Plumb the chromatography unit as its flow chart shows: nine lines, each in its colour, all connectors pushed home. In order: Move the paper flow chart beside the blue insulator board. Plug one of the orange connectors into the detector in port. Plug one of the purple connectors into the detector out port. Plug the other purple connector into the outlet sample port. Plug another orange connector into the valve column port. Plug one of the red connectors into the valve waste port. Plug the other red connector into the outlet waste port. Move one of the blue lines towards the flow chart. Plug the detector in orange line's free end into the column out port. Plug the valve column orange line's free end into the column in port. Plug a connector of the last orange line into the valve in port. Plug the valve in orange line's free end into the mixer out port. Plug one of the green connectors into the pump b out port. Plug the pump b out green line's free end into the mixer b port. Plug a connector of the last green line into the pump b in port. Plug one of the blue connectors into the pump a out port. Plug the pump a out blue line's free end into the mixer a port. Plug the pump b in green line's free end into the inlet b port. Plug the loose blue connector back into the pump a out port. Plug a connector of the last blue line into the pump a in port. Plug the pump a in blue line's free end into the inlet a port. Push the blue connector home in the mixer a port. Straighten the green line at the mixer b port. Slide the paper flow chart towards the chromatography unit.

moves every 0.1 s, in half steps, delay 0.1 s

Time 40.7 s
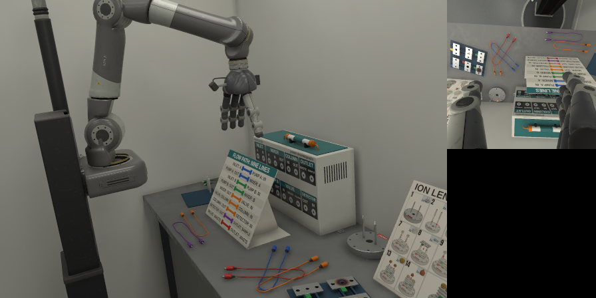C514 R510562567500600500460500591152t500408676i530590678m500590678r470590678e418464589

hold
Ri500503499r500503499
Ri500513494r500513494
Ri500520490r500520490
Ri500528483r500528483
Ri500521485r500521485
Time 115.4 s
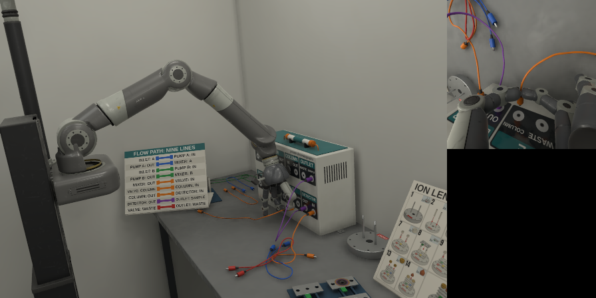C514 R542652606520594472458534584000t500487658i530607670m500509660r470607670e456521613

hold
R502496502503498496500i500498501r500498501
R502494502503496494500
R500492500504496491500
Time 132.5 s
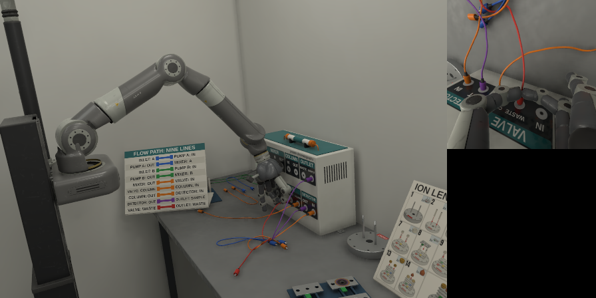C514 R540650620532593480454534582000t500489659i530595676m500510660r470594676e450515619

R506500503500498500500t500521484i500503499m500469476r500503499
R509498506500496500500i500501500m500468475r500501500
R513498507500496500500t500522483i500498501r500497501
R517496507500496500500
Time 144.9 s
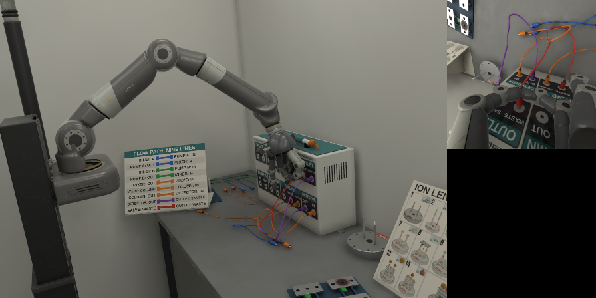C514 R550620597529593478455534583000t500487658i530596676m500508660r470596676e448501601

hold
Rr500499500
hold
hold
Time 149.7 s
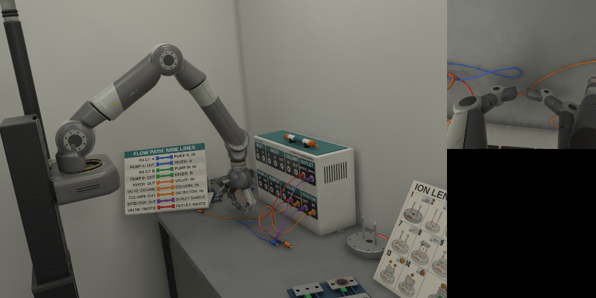C514 R500657627496600505444494582014t500480658i530625657m500517660r470625657e451506603

hold
R500502498
hold
hold
R496504497500510500500
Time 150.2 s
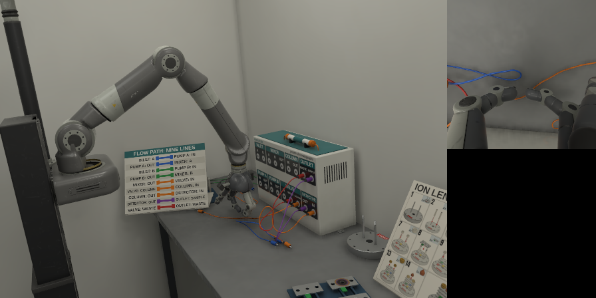C514 R500659627496600506444493583014t500480658i530625657m500517660r470625657e453508602

R493508497500522500500
R489518496500528500500
R489526494500528500500
R491532494500522500500
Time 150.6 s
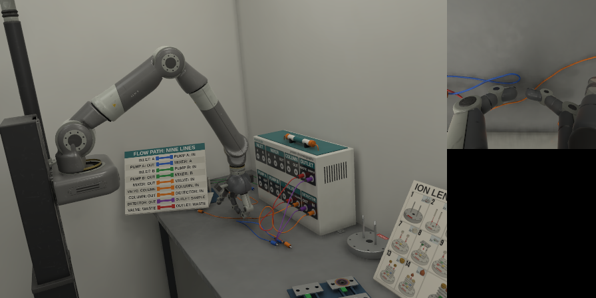C514 R499661626497600506456493590014t500480658i530625657m500517660r470625657e453508603

R494534497500514500500
R498528500
R500520500
R500510500
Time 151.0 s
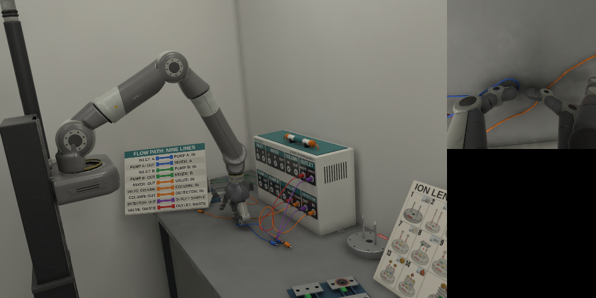C514 R498668626497600506467493594014t500480658i530625657m500517660r470625657e455513604

hold
hold
Rt500503501m500496500
Rt500504501m500495500
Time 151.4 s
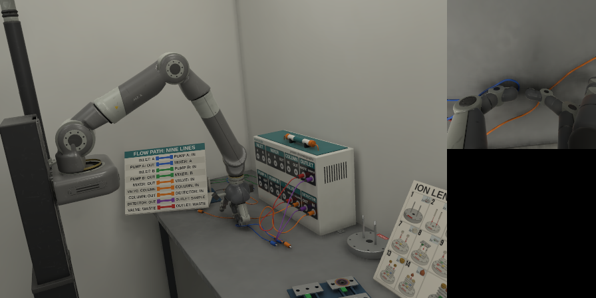C514 R498669625498600506467493594013t500481657i530625657m500517660r470625657e455513604

Rt500504501m500495500
Rt500498501m500495500
Rm500495500
Rm500495500
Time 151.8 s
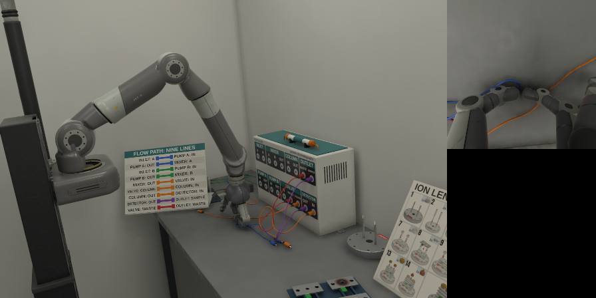C514 R498669625498600506467493594004t500483657i530625657m500511660r470625657e455513604

Rm500495500
Rm500495500
Rt500500501m500499500
Rt500503500i500498502m500497498r500499501
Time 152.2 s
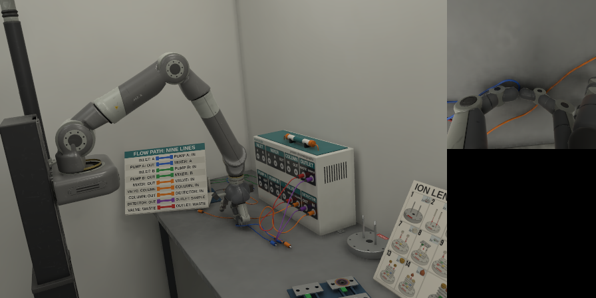C514 R498669626498600506467493594000t500482657i530625657m500505660r470625657e455513604

Rt500505499i500495504m500494496r500496504
Rt500508497i500492506m500490493r500492507
Ri500493506r500491507
Ri500492506m500491494r500492506
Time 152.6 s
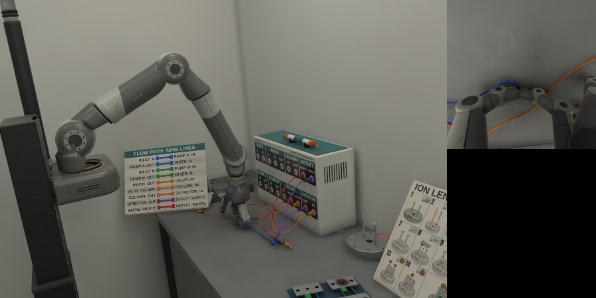C514 R498669625498600506467493594000t500485657i530619662m500503659r470619662e455513604

Rt500507497i500492506r500492506
R495500503i500492506r500492505
R491500506i500492505r500492505
R484496509500496500500i500492505m500490494
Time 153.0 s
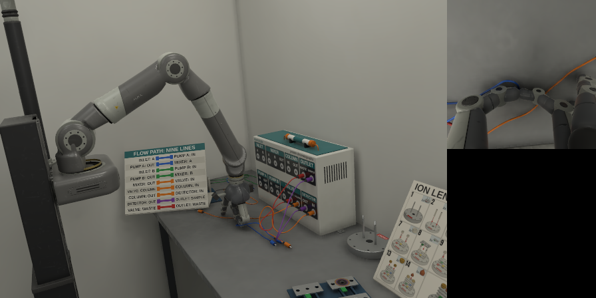C514 R497669626498600506467493594000t500485657i530610668m500504659r470609669e455513604

R475490512500492500500i500495503r500493504
R468486516500488500500i500495503r500493504
R460482519500486500500t500507497i500496502
R453480521500484500500r500496502
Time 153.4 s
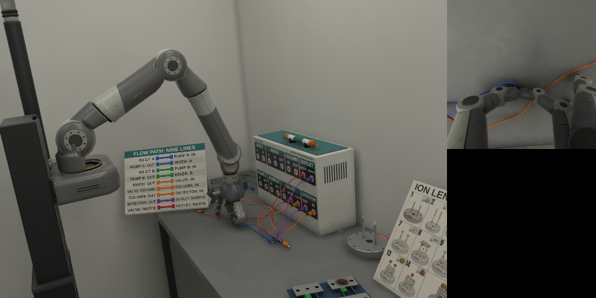C514 R491667629497600507460493592000t500485657i530603673m500504659r470601674e453510605

R449478523500484500500i500498501m500489494
R443482520500482502500i500497501r500498501
R442488517500482502500r500498501
R442492513500484500500t500507496i500497501
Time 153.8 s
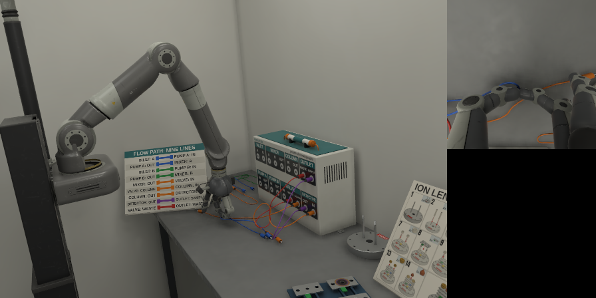C514 R479663633496600506449493586000t500486658i530599675m500504660r470598675e448504608

R439498509500484500500i500496501
R438502504500482500500r500499500
R436506502500482502500
R436508502500482502500r500499500
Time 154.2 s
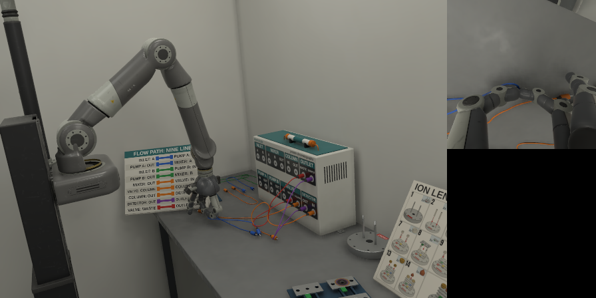C514 R466662635496600506438493578000t500486658i530594676m500504660r470596676e444500610

R437508500500482500500r500498501
R437506500500482500500
R437506500500484500500
R439508500500484500500
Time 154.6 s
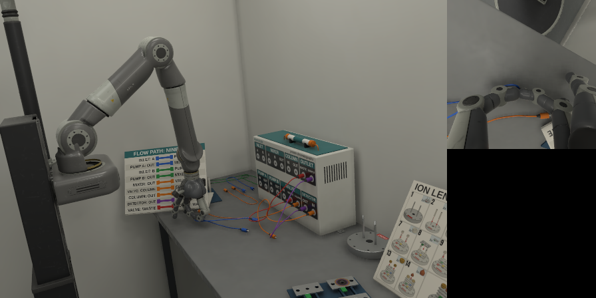C514 R452664635495600505428493569000t500486658i530594676m500504660r470595676e441499614

R443508501500486500500
R453506501500488500500
R463504501500490500500
R474502499500492502500
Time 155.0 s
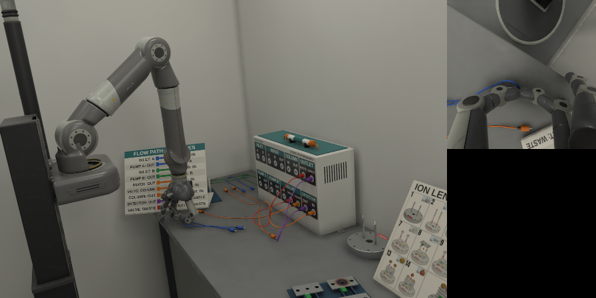C514 R440666635495600504421493561000t500486658i530594676m500504660r470594677e438499619

R484502499
R492502498
hold
hold
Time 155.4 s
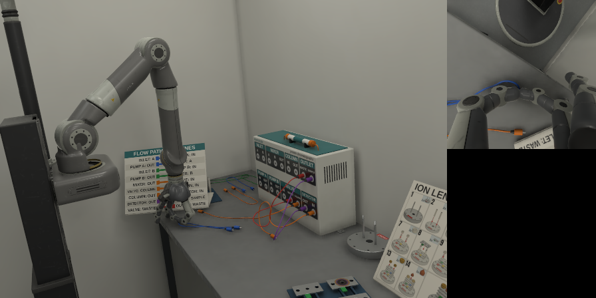C514 R437666635494600504419493559000t500486658i530594676m500504660r470594677e437499621

hold
R500500500500498500500
hold
Rt500505497i500507497m500494495r500507496
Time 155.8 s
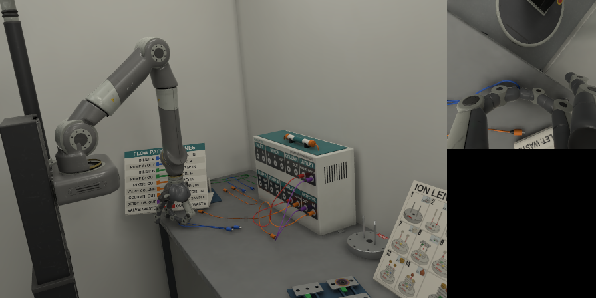C514 R437666635494600504419493558000t500486658i530594676m500504660r470594677e437499621

Rt500500499i500519490m500504498r500517491
Rt500496500i500524486m500512500r500528482
Rt500495501i500520487m500513501r500523484
Ri500514489r500512491
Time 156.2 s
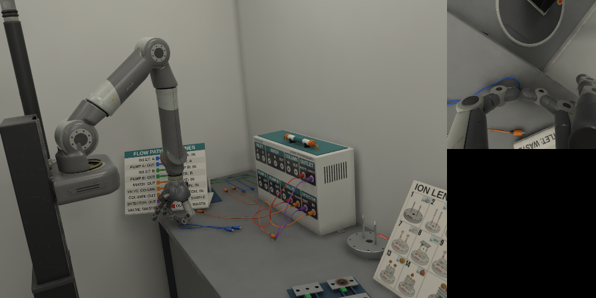C514 R437666635494600504419493558003t500484657i530615665m500511659r470616664e437499621

Rr500505496
Rt500499500
R500498500t500497500m500502500
R500492500t500490500m500509500r500502498
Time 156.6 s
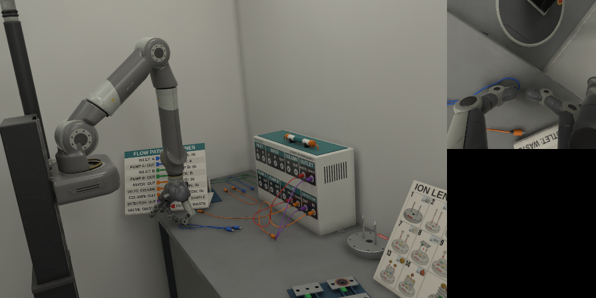C514 R437666635494600504419493558013t500481658i530624657m500517660r470623658e437499621

R502486498m500509500
R507474493502500498500
R515464485505498497500
R531462467507496497500
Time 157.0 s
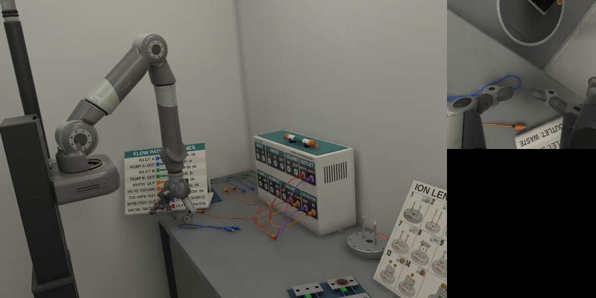C514 R438662634495600505419493558030t500472658i530625657m500526660r470623659e436496618

R546466454509496498500
R553472447511494496500
R551480447513494496500
R548486450513494496500
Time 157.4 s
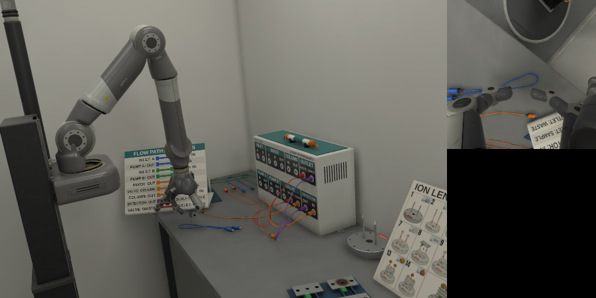C514 R448655624497599512416491554032t500471658i530625657m500526660r470623659e438490600

R550490451511494496500
R551492449511494496500e511508400
R549492448513496496500
R546492450513496496500
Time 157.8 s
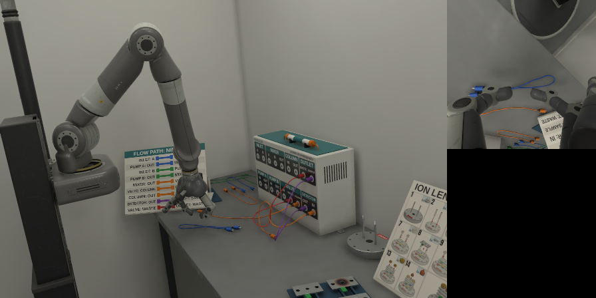C514 R459652614499598521413489549032t500471658i530625657m500526660r470623659e442490577

R547494448513494496500
R551494447513494494500
R553496445513494494500
R556496442513494496500
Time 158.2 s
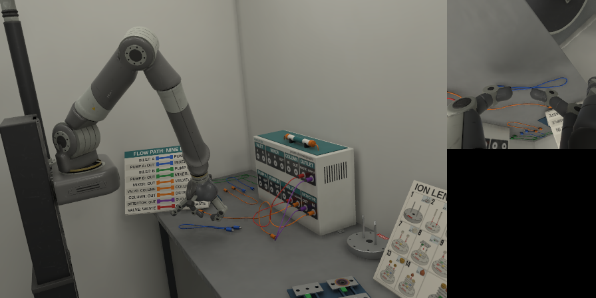C514 R470651602501595530411488544032t500471658i530625657m500526660r470623659e441495552

R565498435517494497500
R575500427519494496500e472570381
R578500425519494496500e471582388
R574502431517494497500e468596394
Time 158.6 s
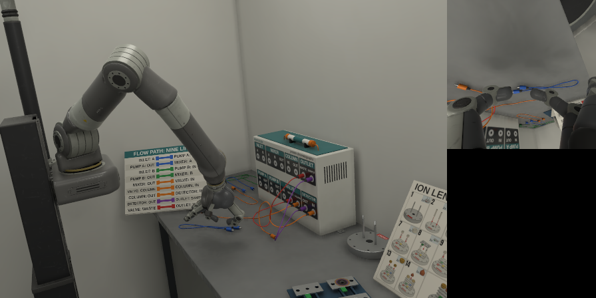C514 R485650587502591542408485537032t500471658i530625657m500526660r470623659e436507526

R564504441515494497500e468598410
R550504455511496498500e474586434
R534504470507498497500e482562458
R522502482504498499500e492540478
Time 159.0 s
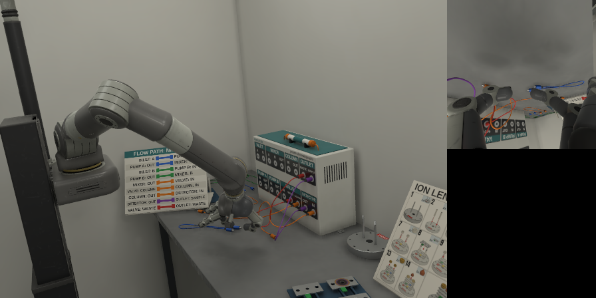C514 R498650576501586551407482531032t500471658i530625657m500526660r470623659e429527507

R512500492
hold
hold
hold
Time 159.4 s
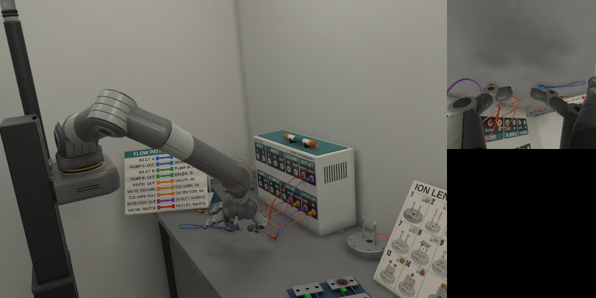C514 R500651574501585552406482530032t500471658i530625657m500526660r470623659e428533504

R502502502t500499500m500501500
R503506505e501514496
R508510510498500500500e508520500
R512514512496498499500e515514507
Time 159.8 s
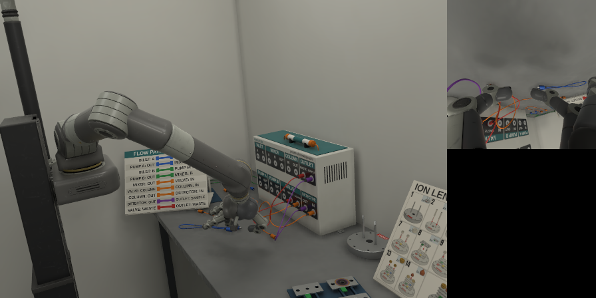C514 R501652575501586552406482530033t500471658i530625657m500527660r470623659e428534504

R519518518494496499500e527510517
R522524523492498500500e536510525
R524528525490498500500
R526528525490496500500
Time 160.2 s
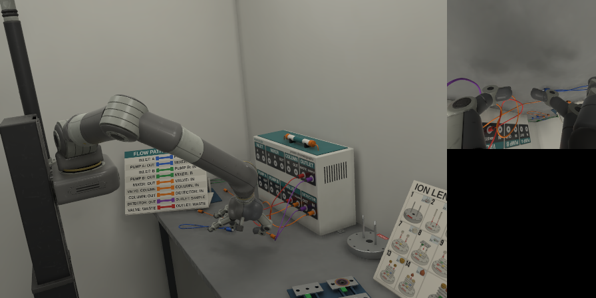C514 R505656579500588548406484529033t500471658i530625657m500527660r470623659e434537507

R529524528490496498500
R531522530492496498500
R531518530492496500500
R533514531492496500500
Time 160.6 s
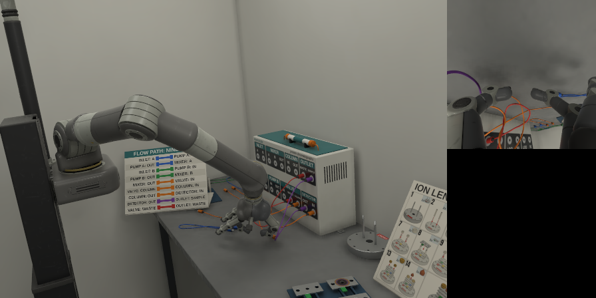C514 R512662585498591542405486527033t500471658i530625657m500527660r470623659e443539516

R531510530494496499500
R527508528494496499500
R524504523
R521502518496498499500
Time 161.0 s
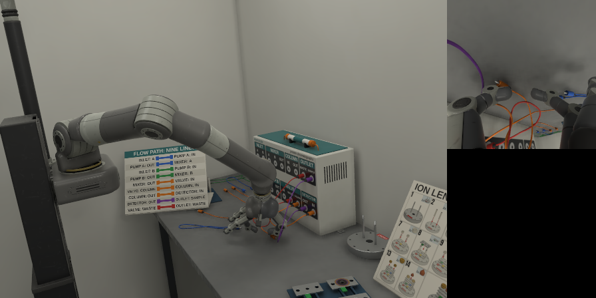C514 R518664591497593537404487525033t500471658i530625657m500527660r470623659e451541525

R514500513
R508500510
R508504510
R512510511
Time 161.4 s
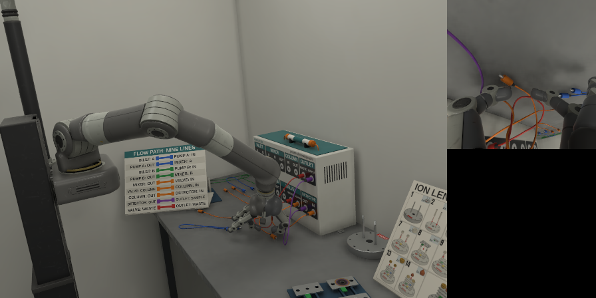C514 R521664594497593536404487524033t500471658i530625657m500527660r470623659e454542529

R508516510
R503518507
R502516500
R500514498
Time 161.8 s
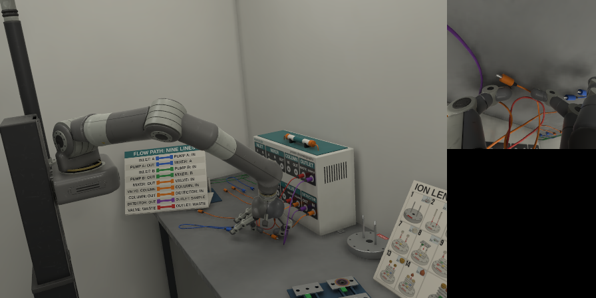C514 R523668596497593536404487524033t500471658i530625657m500527660r470623659e456545531

hold
R498506500
Rt500498502
Rt500503502m500496500r500502498
Rt500504501m500495500
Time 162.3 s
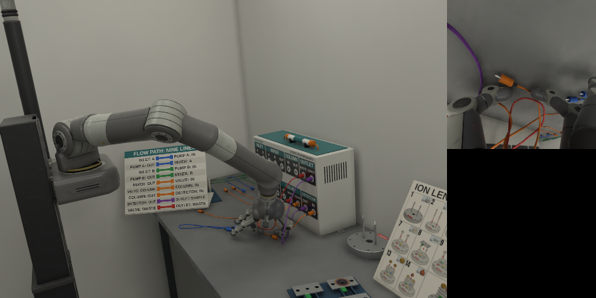C514 R523669595497593536404488524032t500472657i530625657m500527660r470623659e456546531

Rm500495500
Rt500503501m500495500
Rm500495500
Rt500502501m500495500
